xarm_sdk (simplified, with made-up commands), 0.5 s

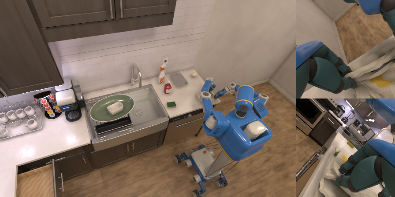R 479 -238 955, 3 43 -90, 5 90 43, 0, tips 15 37 125, 22 52 126, 5 52 127. L 597 -245 956, -1 7 -100, -15 99 7, 1, tips 16 -35 126, 21 -50 126, 6 -50 125. Base. Camera -391 1103 2475, 57 -30 -77, -39 -92 7
right.set_servo_cartesian([478.6, -237.9, 955.3, 154.6, 0.2, 176.6])
right.set_gripper_position(3)
right.move_thumb(14.8, 36.6, 124.8)
right.move_index(21.7, 52.0, 126.1)
right.move_middle(5.0, 51.8, 127.2)
left.set_servo_cartesian([597.5, -244.6, 955.7, 176.2, 0.0, -171.2])
left.set_gripper_position(6)
left.move_thumb(15.6, -34.6, 125.6)
left.move_index(20.9, -50.3, 125.6)
left.move_middle(6.0, -50.3, 125.3)
base.move(0.0, 0.0, 0.0)

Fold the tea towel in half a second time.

right.set_servo_cartesian([478.3, -240.2, 954.3, 154.0, 0.0, 176.6])
right.set_gripper_position(0)
right.move_thumb(20.5, 77.0, 102.8)
right.move_index(18.0, 25.0, 111.7)
right.move_middle(5.0, 34.6, 116.9)
left.set_servo_cartesian([597.8, -246.5, 954.4, 176.1, -0.1, -171.2])
left.set_gripper_position(0)
left.move_thumb(20.4, -77.2, 103.3)
left.move_index(18.4, -24.1, 111.6)
left.move_middle(4.9, -37.7, 118.2)
